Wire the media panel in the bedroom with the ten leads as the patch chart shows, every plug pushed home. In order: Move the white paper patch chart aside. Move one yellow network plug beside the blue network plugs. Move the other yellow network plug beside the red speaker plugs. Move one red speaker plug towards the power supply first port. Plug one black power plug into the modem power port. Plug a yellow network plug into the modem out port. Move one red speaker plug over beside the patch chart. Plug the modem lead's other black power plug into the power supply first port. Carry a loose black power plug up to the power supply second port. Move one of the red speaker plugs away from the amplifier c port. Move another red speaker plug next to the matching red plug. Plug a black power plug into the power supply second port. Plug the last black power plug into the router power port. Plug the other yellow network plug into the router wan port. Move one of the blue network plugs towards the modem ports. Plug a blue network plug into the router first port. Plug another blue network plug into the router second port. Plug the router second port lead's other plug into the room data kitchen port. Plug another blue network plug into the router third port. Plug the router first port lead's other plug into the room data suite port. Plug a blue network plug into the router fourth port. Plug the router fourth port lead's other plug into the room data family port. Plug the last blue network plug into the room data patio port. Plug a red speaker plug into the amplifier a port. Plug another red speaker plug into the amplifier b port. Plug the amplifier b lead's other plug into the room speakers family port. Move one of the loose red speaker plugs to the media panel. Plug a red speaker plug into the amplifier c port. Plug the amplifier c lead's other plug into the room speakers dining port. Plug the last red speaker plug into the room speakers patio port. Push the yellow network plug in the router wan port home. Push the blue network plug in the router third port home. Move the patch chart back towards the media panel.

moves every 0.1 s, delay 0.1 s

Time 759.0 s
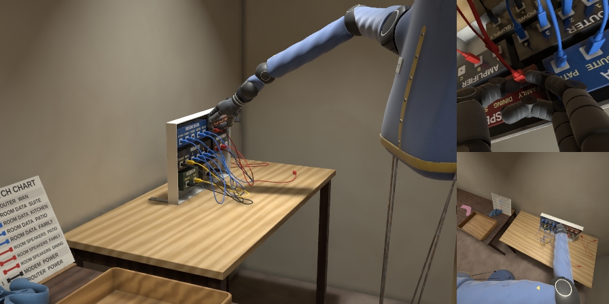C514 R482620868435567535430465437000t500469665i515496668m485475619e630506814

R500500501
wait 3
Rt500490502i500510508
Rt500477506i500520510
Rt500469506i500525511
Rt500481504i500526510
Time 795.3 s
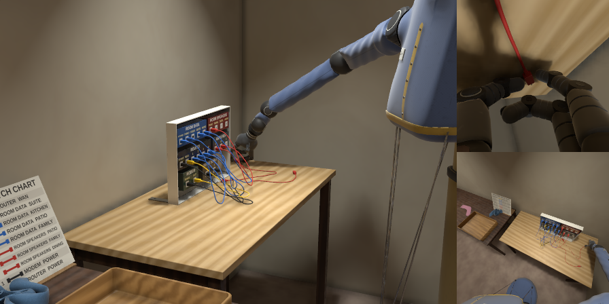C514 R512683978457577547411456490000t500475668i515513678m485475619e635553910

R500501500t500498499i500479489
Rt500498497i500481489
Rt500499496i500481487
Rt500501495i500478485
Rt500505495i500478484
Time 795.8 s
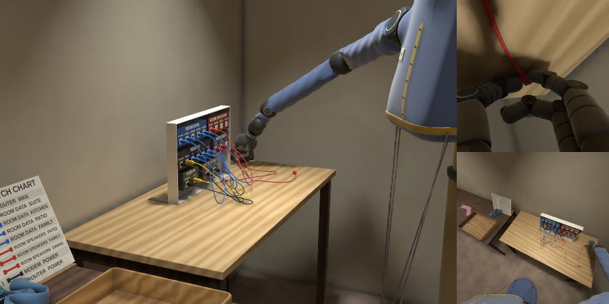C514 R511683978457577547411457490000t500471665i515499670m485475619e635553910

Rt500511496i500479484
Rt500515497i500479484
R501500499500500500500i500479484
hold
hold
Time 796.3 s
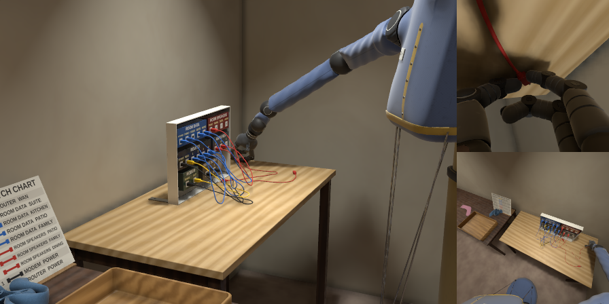C514 R512683978458578547410457490000t500471665i515498669m485475619e635553910

hold
R500489496502502499500
R500477492503505498500
R501463488504508497500
R504456486505508497500
R509453485506507498500
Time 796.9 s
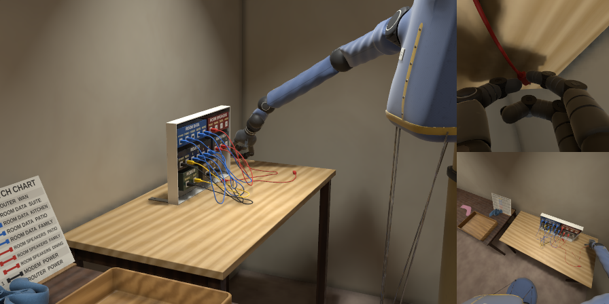C514 R512675975463577552409459494000t500471665i515498669m485475619e636549911

R515453485506505499500
R519455485505502500500
R521457485505501501500
R522457485505501502500
R522457484505500502500
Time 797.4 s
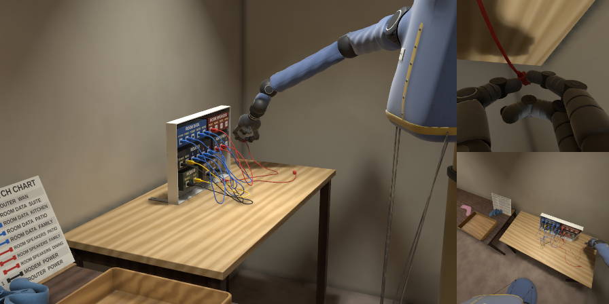C514 R520649967467571563408460496000t500471665i515498669m485475619e647529917

R522457485505500502500
R522458485505500501500
R523458485505500501500
R525458485505500502500
R527459485505500502500
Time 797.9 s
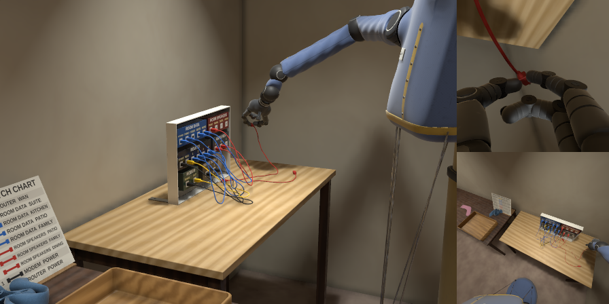C514 R530629960464564568410458493000t500471665i515498669m485475619e656514918

R527460485505500502500
R528461485505500501500e523468497
R530461485504500501500
R531462486504499502500
R532464486504499502500
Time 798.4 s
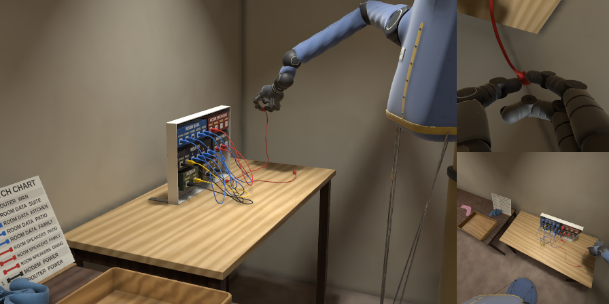C514 R546606952462556573411455488000t500471665i515498669m485475619e670491917

R533465486504499501500
R534465486503499501500
R535465486503499501500
R536466487503499501500
R536466487503499501500
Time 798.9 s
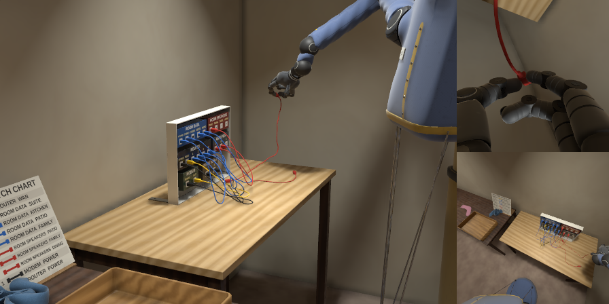C514 R561590946459551575413454483000t500471665i515498669m485475619e681474912

R535467487503499501500
R530472488503499501500
R524478491503499501500
R517485494
R511491496
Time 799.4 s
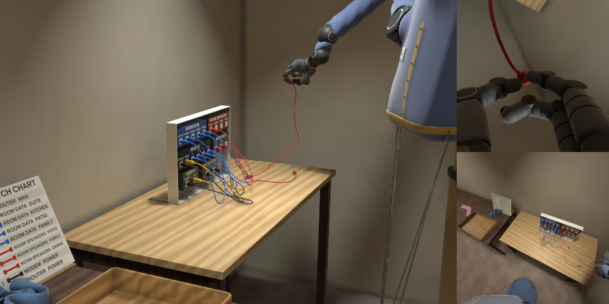C514 R578574940456546577414453479000t500471665i515498669m485475619e696454902

R505496497
R502498498
hold
hold
hold
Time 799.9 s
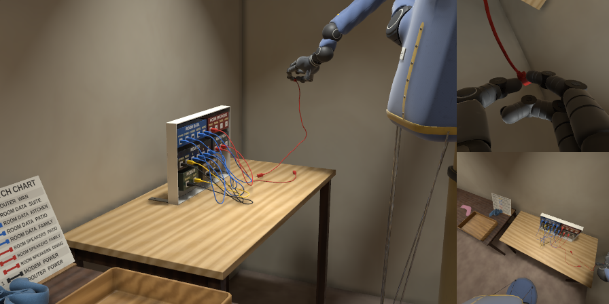C514 R580572940456546577414453479000t500471665i515498669m485475619e698452901

hold
R500500497
hold
R500500498
hold
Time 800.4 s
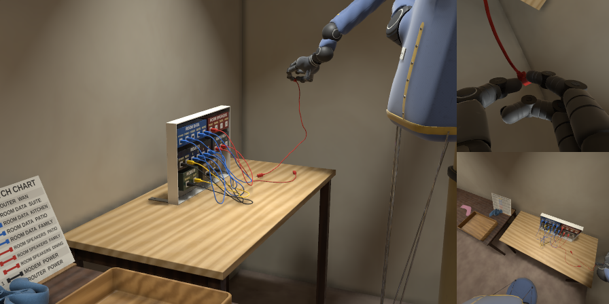C514 R580572939456546577414453479000t500471665i515498669m485475619e697452901

hold
R499508492499498499500
R496518484496496498500
R494529477494494497500
R493535473492493495500
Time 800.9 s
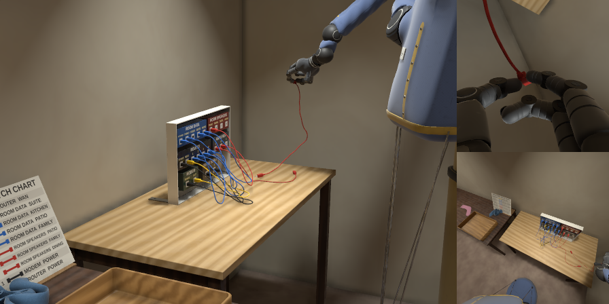C514 R579576937455548575414454478000t500471665i515498669m485475619e697454902

R491538470492492494500
R491539469491492494500
R491539469491492495500
R492538470491492495500
R490537469491491495500
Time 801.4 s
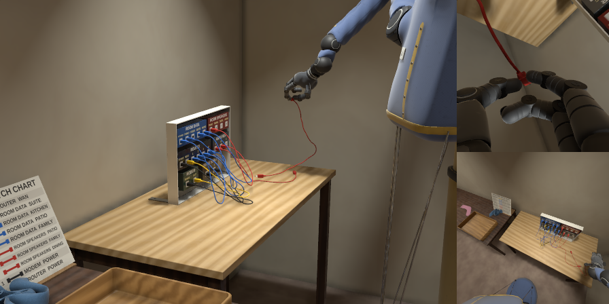C514 R574596922451562561413459472000t500471665i515498669m485475619e690462907

R488536470492491495500
R484536470493491495500
R480534470494490496500
R476531470496489497500
R473528470497489498500
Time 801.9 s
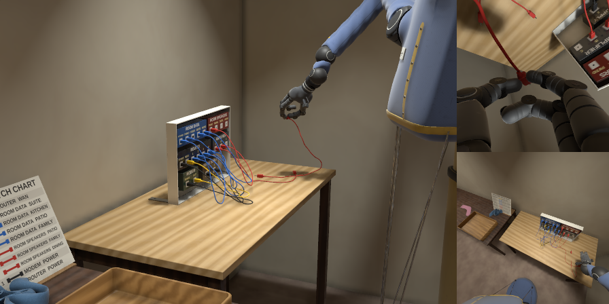C514 R565617905448574542416462462000t500471665i515498669m485475619e679478914

R469525472498489499500
R465522475499489500500
R461520480500489500500
R457517486501490499500
R454513494501492499500
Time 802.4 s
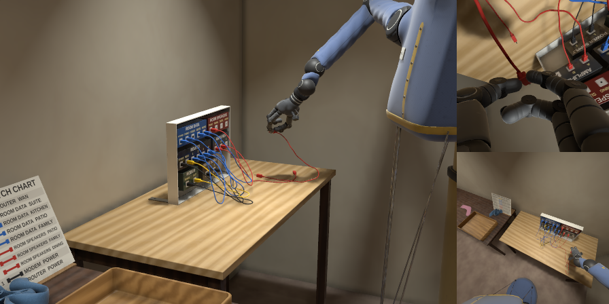C514 R546630892442576530424463447000t500471665i515498669m485475619e667497918

R453510501502493499500
R453507507503494500500
R453505510503495500500
R455508512503497500500
R458512513502497500500
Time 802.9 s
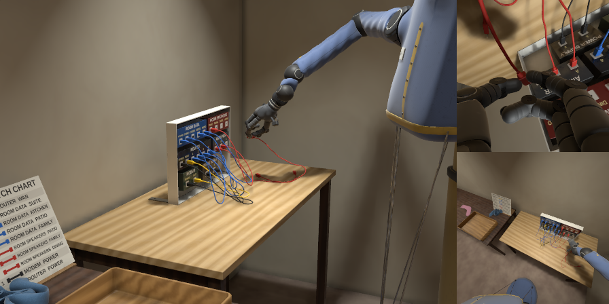C514 R523634894440576527429466438000t500471665i515498669m485475619e658512919

R468518511502498500500
R481521507
R491519504
R496513502
R499506501
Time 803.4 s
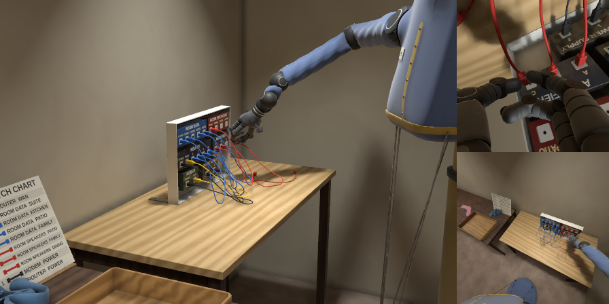C514 R507644900440575527431468435000t500471665i515498669m485475619e648526917

hold
R501500499
hold
hold
hold
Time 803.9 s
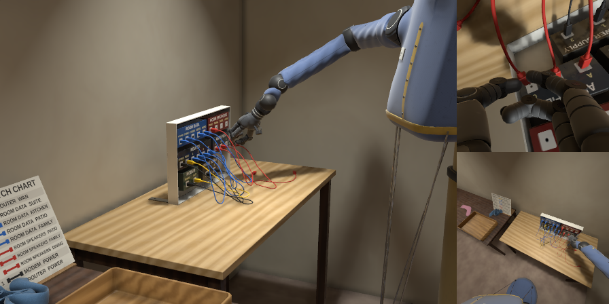C514 R507645900440575527431468435000t500471665i515498669m485475619e648527917

hold
R502499500
hold
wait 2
R498500500
R495500502499501501500
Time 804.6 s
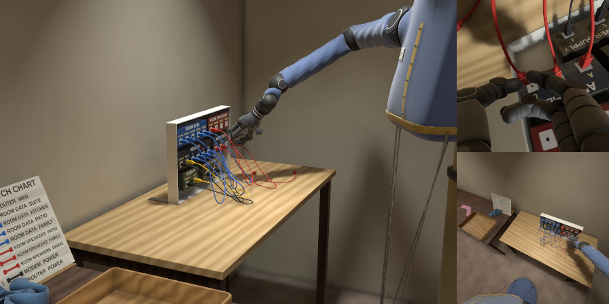C514 R506645900440575527431468435000t500471665i515498669m485475619e648527917

R495500502
R497499501499501502500
R499499500
hold
hold
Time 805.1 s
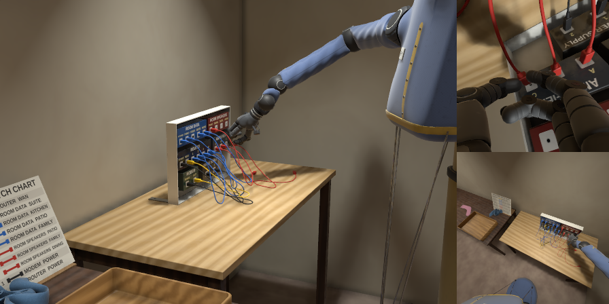C514 R504645901439574526431466436000t500471665i515498669m485475619e648528917

hold
R500500499501500499500
R499500499502501498500
hold
R499500499
R499500500
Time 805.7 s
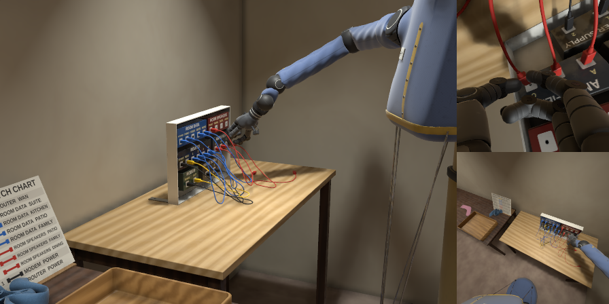C514 R504645901440575528430468436000t500471665i515498669m485475619e646529917

R499500500
hold
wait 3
R499499500
hold
R499499500
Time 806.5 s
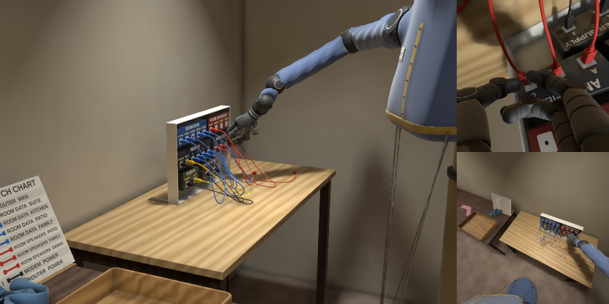C514 R503645902440575528430468436000t500471665i515498669m485475619e646529916

hold
hold
R499499500499500499500
R498499501
R499499500501500503500
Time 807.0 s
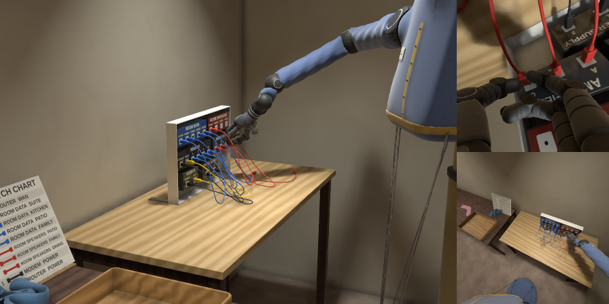C514 R503645902441576527429468437000t500471665i515498669m485475619e645530916

R500499499503499506500
R501499499504499508500
R502499499504499508500
R502499499
R501499499501500503500
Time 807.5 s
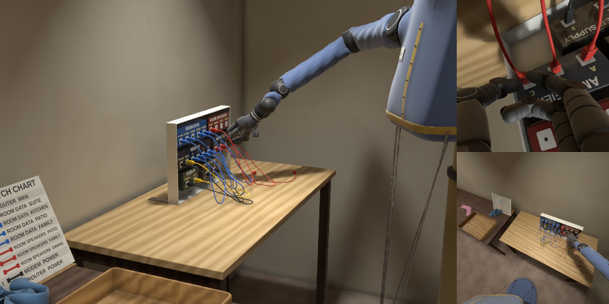C514 R502644902434568530434465434000t500471665i515498669m485475619e647529917

hold
hold
Rt500506501
Rt500517503
hold
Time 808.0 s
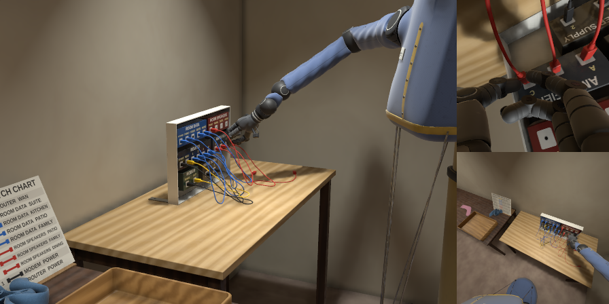C514 R502644902433567531434464434000t500469667i515497669m485475619e648529917

Ri500479484
Rt500518496
hold
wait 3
R498500500
R496500501
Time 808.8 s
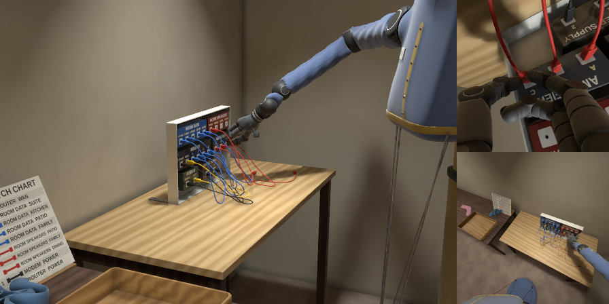C514 R503644902433567531434464434000t500471672i515499670m485475619e648528917

R494500502
R493500502
R493500502
R493500503
R492500503
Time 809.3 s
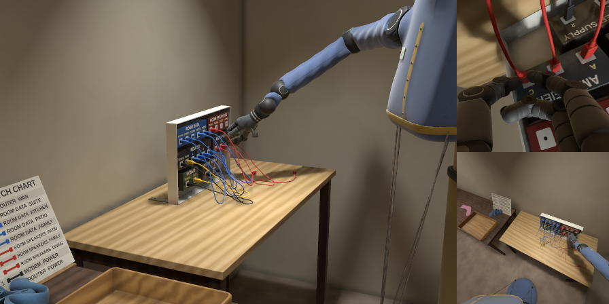C514 R501644903433567531434464434000t500471673i515498669m485475619e647530916

R493500502
R493500502
hold
hold
R497500502
R500500501
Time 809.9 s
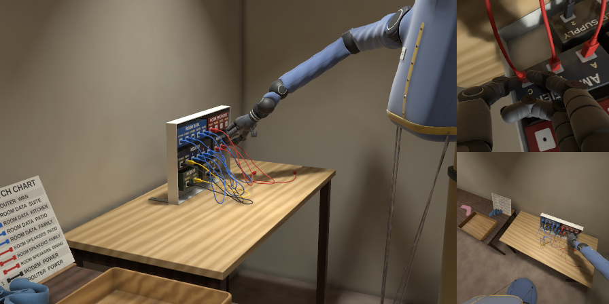C514 R500644903433568531433464434000t500470673i515498668m485475619e647530916

R501500500
R502500499
R502500499
hold
hold
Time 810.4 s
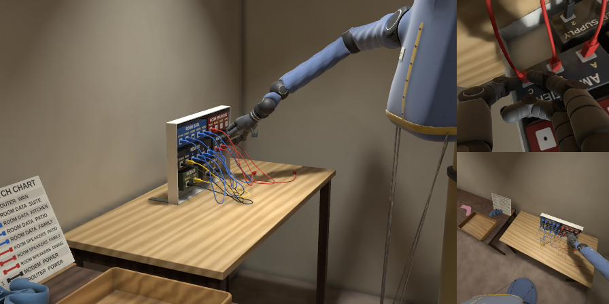C514 R501644903433567531434464434000t500471673i515498669m485475619e647529917

Rt500499500i500515509
Rt500499500i500521510
Ri500525510
Rt500501500i500515506
R500499499500500500500t500501500i500510505
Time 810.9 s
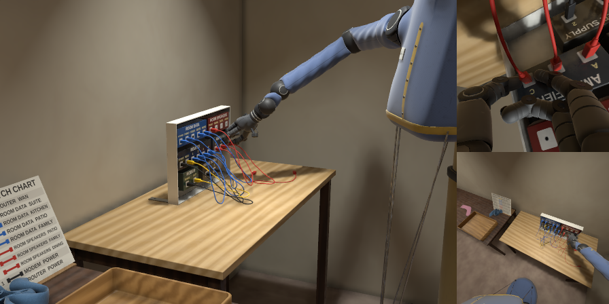C514 R501644903433567531434464434001t500470673i515513676m485475619e647529917

Ri500507505
Ri500504504
Ri500502503
Ri500501502
Ri500501500
Ri500501498
Ri500501497
